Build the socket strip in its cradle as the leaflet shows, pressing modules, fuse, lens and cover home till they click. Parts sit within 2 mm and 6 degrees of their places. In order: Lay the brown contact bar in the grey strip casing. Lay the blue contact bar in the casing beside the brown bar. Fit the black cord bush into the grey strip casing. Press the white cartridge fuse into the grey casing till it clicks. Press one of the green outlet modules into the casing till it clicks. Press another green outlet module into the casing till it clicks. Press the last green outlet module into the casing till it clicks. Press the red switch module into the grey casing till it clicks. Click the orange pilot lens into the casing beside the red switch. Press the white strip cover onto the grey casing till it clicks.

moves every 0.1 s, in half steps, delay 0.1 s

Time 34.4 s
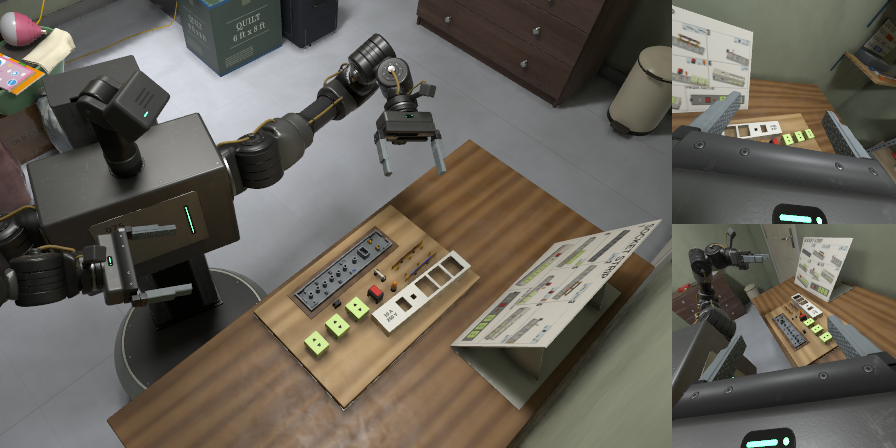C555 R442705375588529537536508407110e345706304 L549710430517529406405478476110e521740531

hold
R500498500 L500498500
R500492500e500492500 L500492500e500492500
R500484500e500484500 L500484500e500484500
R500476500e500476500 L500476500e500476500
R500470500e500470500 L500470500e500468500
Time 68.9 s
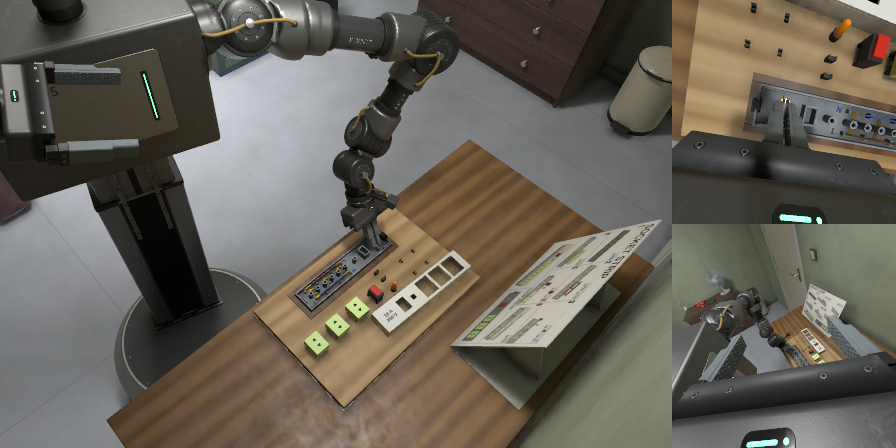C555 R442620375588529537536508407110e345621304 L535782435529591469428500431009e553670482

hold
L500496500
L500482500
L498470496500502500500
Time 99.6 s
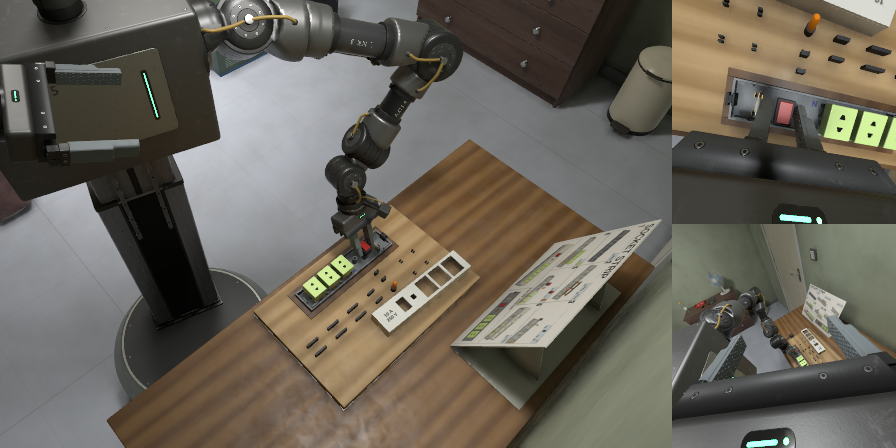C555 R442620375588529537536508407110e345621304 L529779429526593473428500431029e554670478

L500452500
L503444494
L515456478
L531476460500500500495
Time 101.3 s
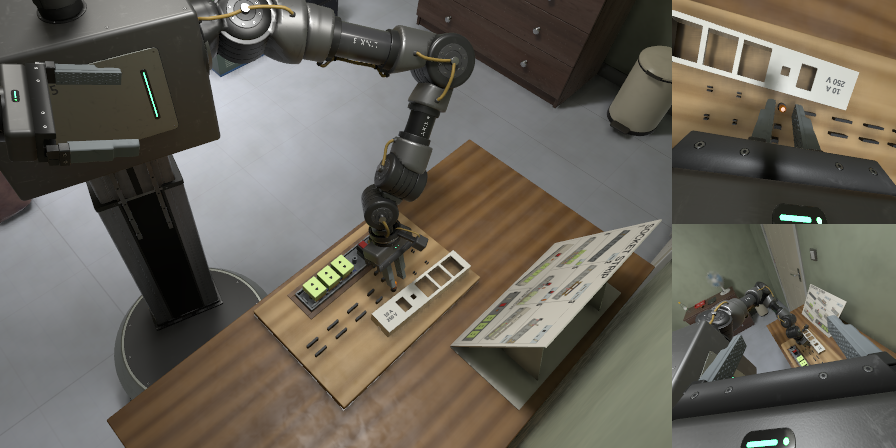C555 R442620375588529537536508407110e345621304 L546776406526593473428500431024e557668464

L500534500
L500524500
L500512500
hold
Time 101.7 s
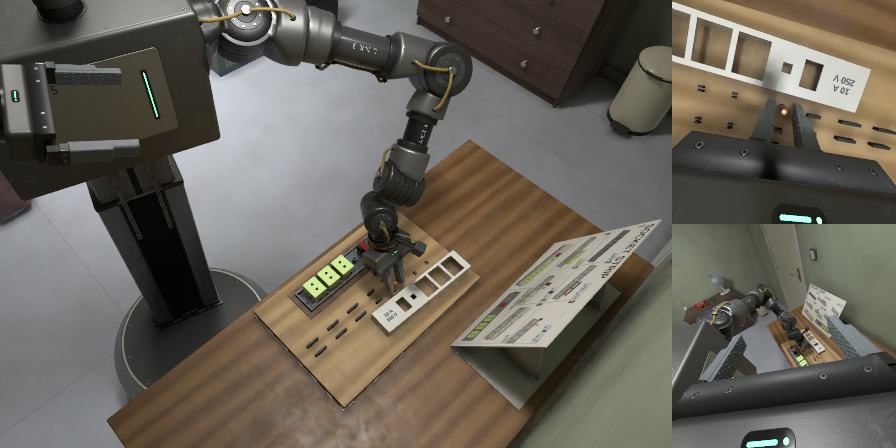C555 R442620375588529537536508407110e345621304 L546782406526593473428500431024e556671463

hold
L500498500500500500476
L500500500
L500500500
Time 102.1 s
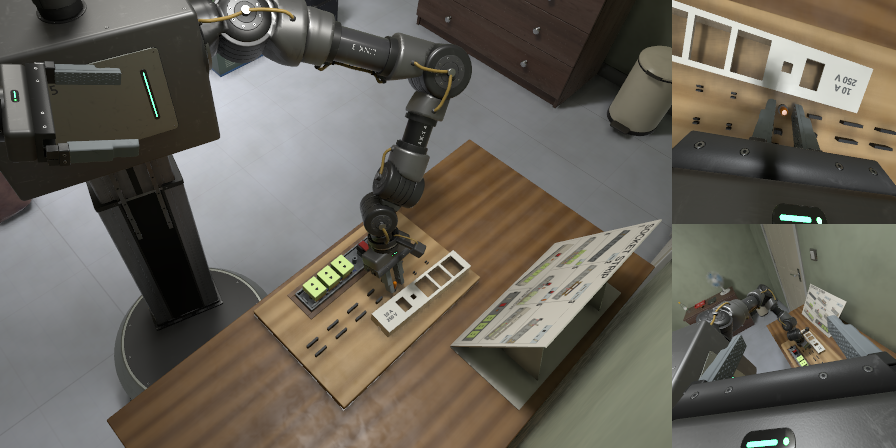C555 R442620375588529537536508407110e345621304 L546782406526593473428500431010e556671463

hold
L500498500
L500484500
L497468503
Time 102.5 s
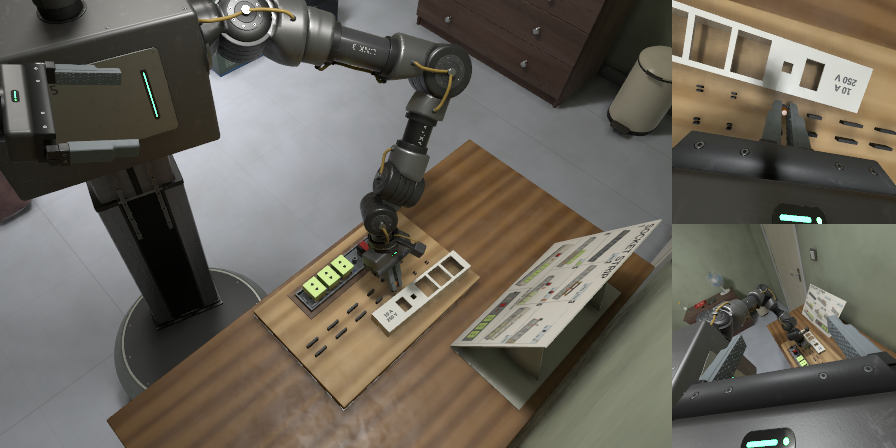C555 R442620375588529537536508407110e345621304 L546781406526593473427500431008e556671463

L484460512
L464464527
L441470544
L425476556
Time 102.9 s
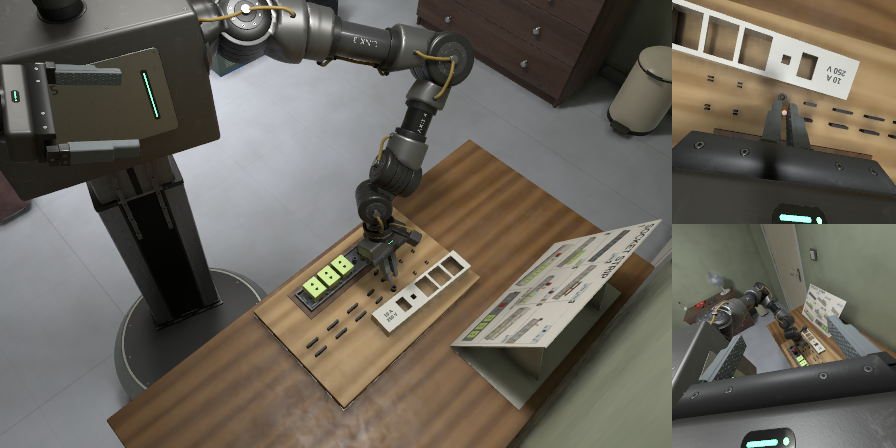C555 R442620375588529537536508407110e345621304 L539774411526593473428500431008e557667468

L419486562
L422496562
L443512548e491520516
L463522529
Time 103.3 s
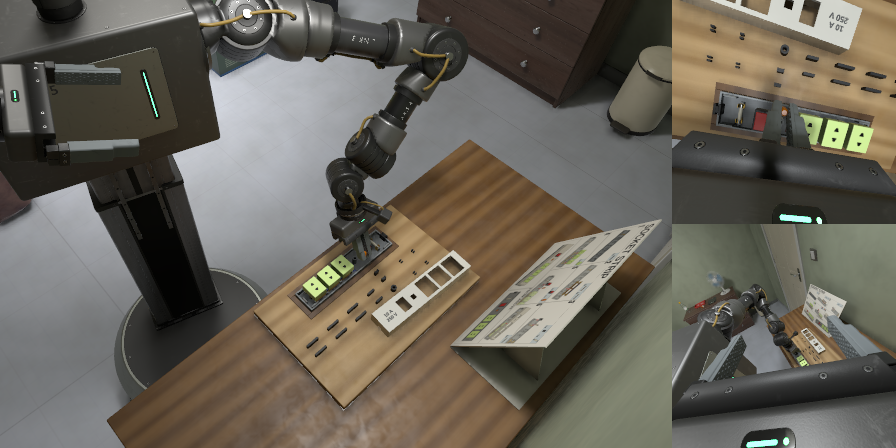C555 R442620375588529537536508407110e345621304 L525772422526593473428500431008e555670474

L485518511
hold
L499502501
hold
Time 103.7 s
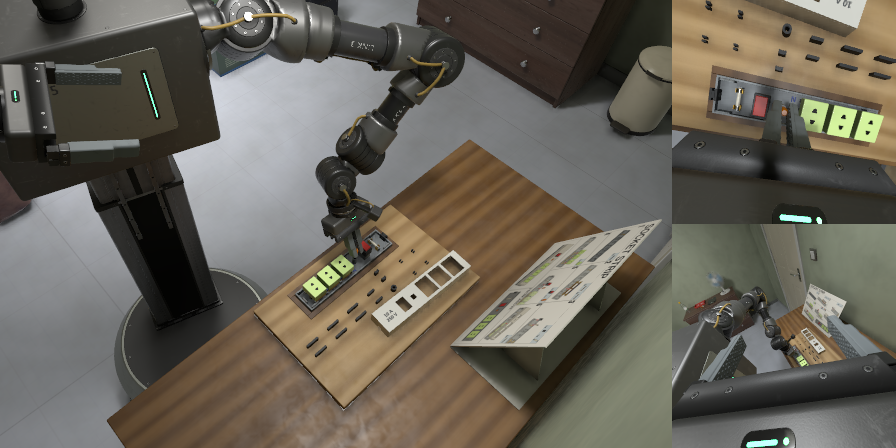C555 R442620375588529537536508407110e345621304 L523775424526593473428500431008e554672474

hold
hold
L500502497
L500506497
L500508497
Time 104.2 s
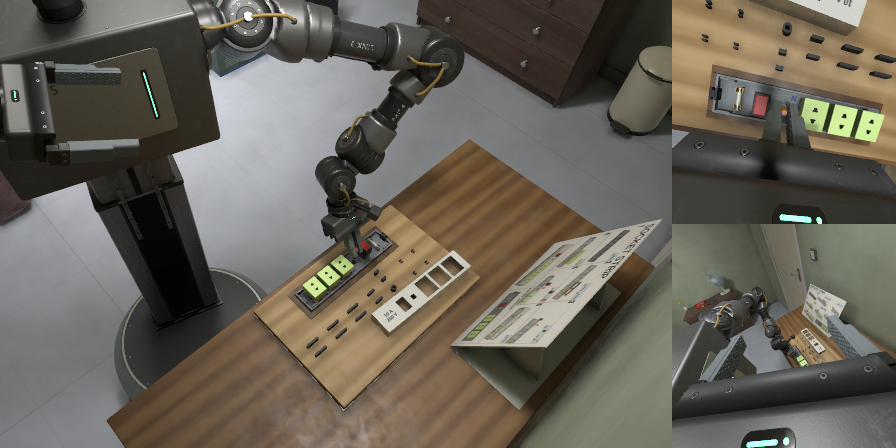C555 R442620375588529537536508407110e345621304 L523775424526593473427500431008e554672473

L500508500
L500508500
L499510501
L500510500
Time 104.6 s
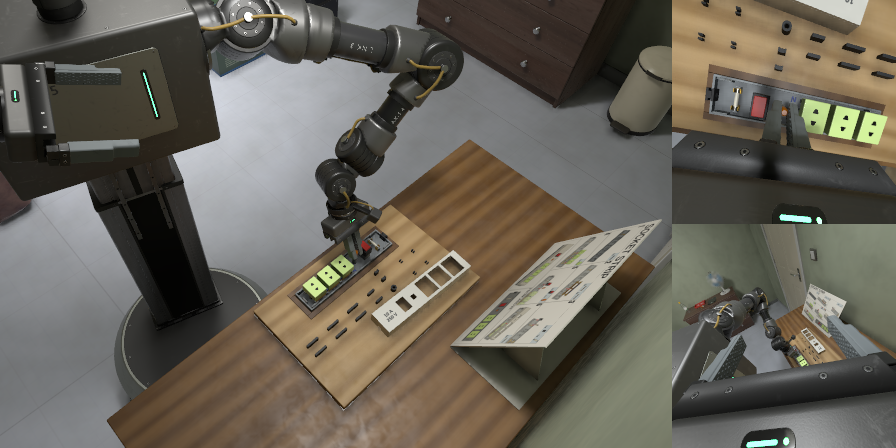C555 R442620375588529537536508407110e345621304 L523777423526593473427500431008e554673473

L500512500
L500510500
L500510500
L500512500
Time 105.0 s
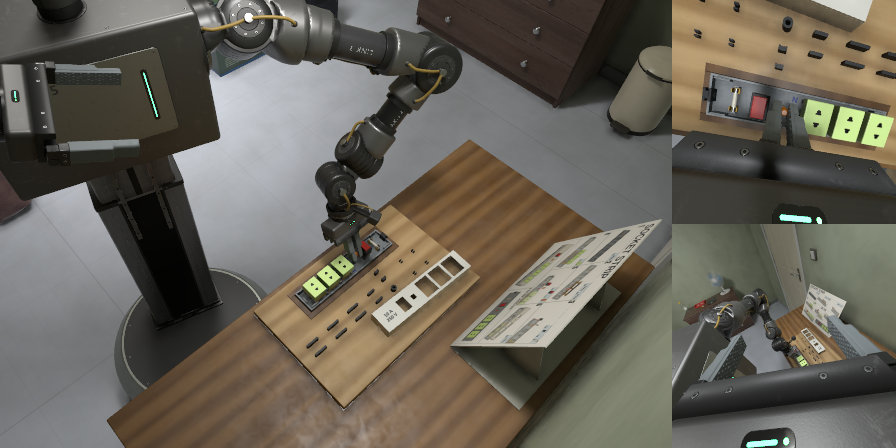C555 R442620375588529537536508407110e345621304 L523779423526593473428500431008e554674472

L500516500
hold
L500516500
L500514500
L500508500
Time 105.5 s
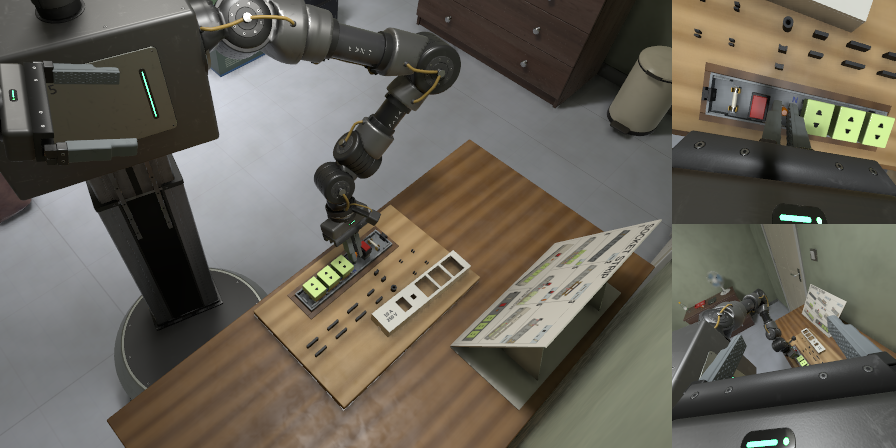C555 R442620375588529537536508407110e345621304 L523779423527592472428500431008e553675472

L500504500
hold
hold
L500502500
hold
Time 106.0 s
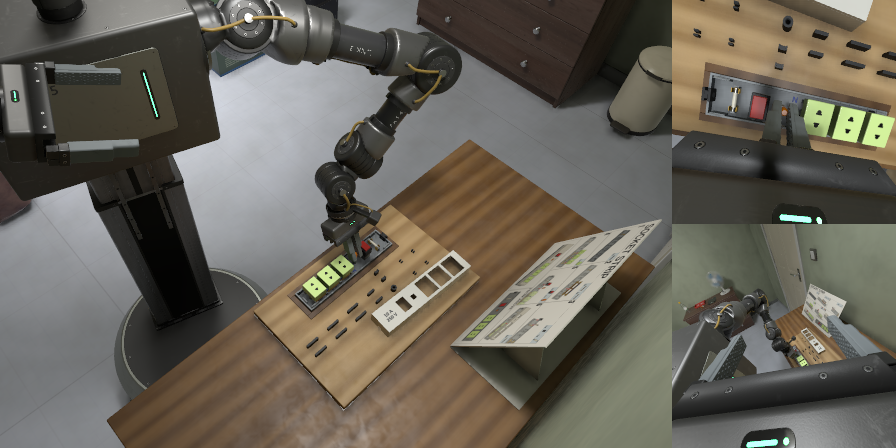C555 R442620375588529537536508407110e345621304 L523779423526593473428500431008e554675472

hold
L500502500500500500510
L500502500500500500507
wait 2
L500492500
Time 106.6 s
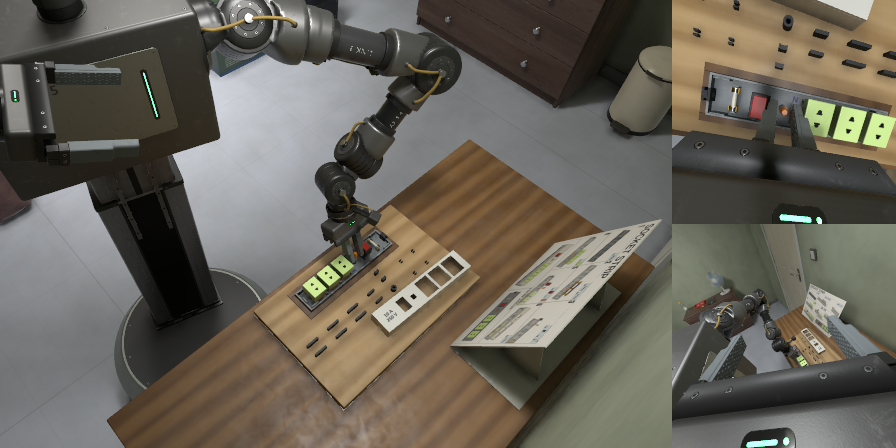C555 R442620375588529537536508407110e345621304 L523779424526593473428500431015e554675472

L500472500
L501450499
L504432498500498500500
L512438492500490503540
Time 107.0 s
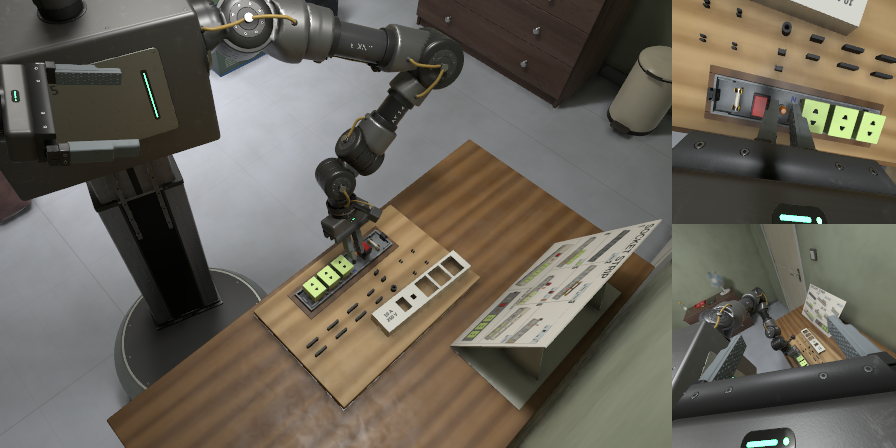C555 R442620375588529537536508407110e345621304 L523773423526593473428500431015e555669475

L533462481500474508540
L554486473502458513540
L562504473504444517540
L562514473502434518538e511488440
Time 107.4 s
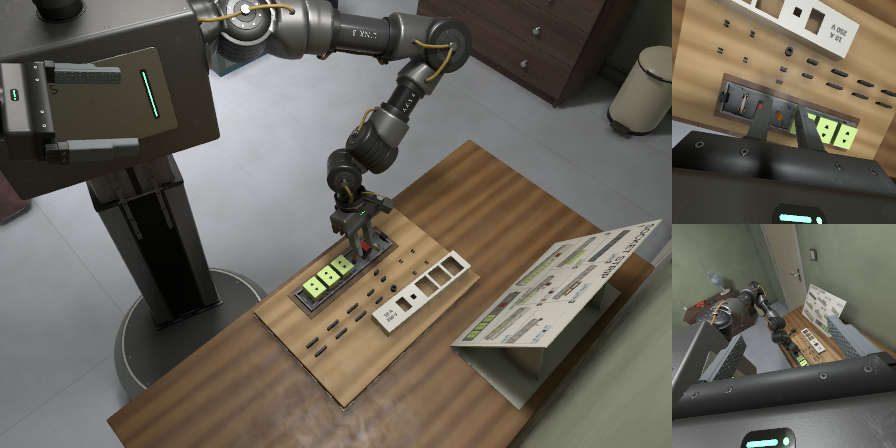C555 R442620375588529537536508407110e345621304 L530766420525594477443496418045e557664470

L557518473502430518500e510494444
L553518475504430520500
L551518476504430520500
L550518475502430518500
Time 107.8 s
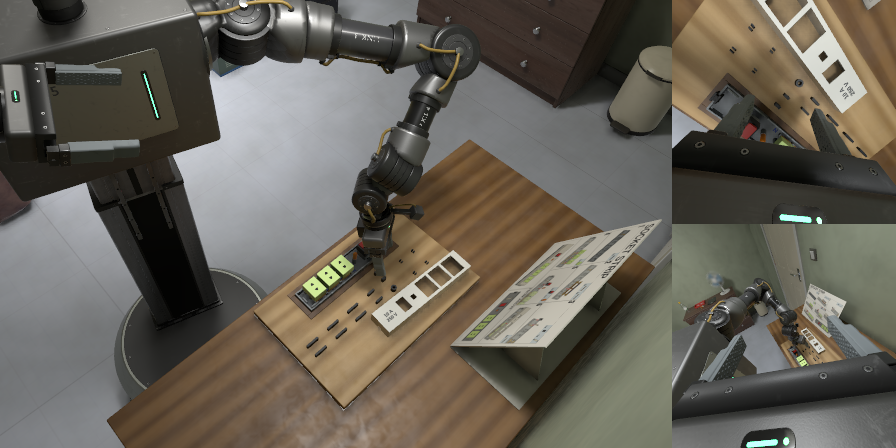C555 R442620375588529537536508407110e345621304 L541769414520597490487492401076e558663461

L551518473501430520500
L551520471501430520500
L555522469501430520500
L558524466502434518500
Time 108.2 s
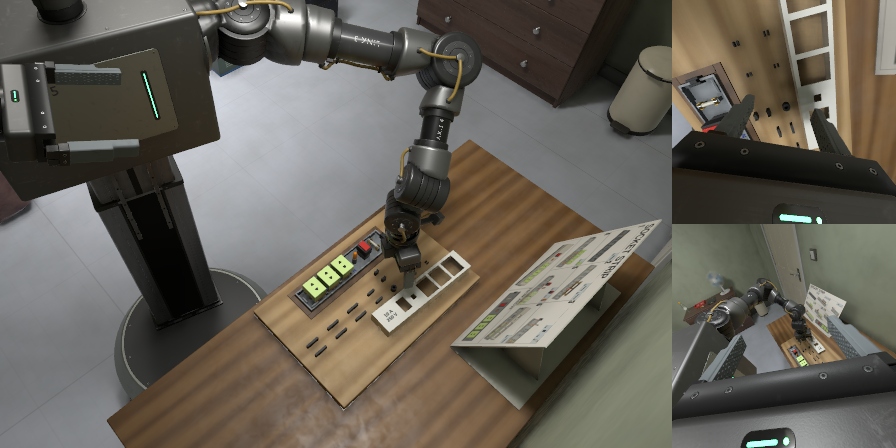C555 R442620375588529537536508407110e345621304 L551773409509600498535495407076e558665455

L552522469501448514500
L541520475499464510500
L525514485499480504500
L510506495
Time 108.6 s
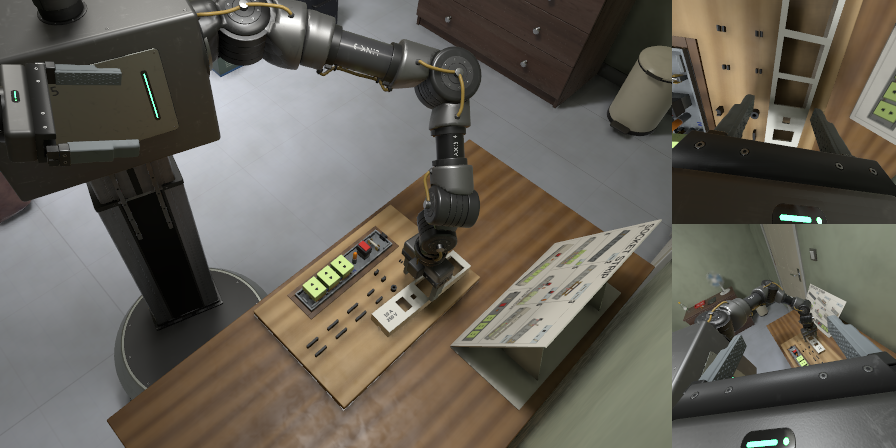C555 R442620375588529537536508407110e345621304 L561777403500600500564500423076e557668449

hold
hold
hold
L500510500e500500492
